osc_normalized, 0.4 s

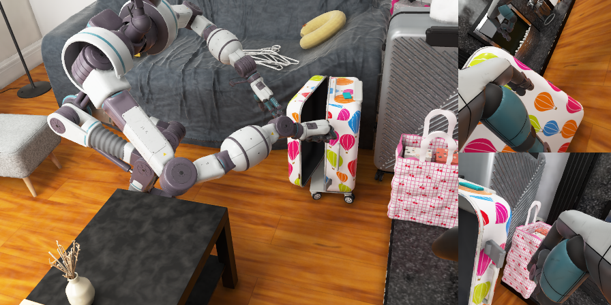R 881 155 468, 27 42 -87, 87 28 40, 0, tips 30 54 100, 26 60 154, 9 54 93. L 569 405 424, 26 12 -96, -75 65 -12, 119, tips 21 14 152, 30 -130 154, 6 -130 154. Camera 1123 -1343 1521, -34 74 -58, 93 34 -11

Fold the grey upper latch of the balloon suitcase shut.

[0.090, 0.097, -0.024, -0.001, 0.002, 0.014, 1.00, 0.000, 0.000, 0.000, 0.000, 0.000, 0.000, 0.000, 0.000, 0.000, 0.096, -0.070, -0.172, -0.193, -0.136, 0.335, -1.00, 0.000, 0.000, 0.000, 0.000, 0.000, 0.000, 0.000, 0.000, 0.000]
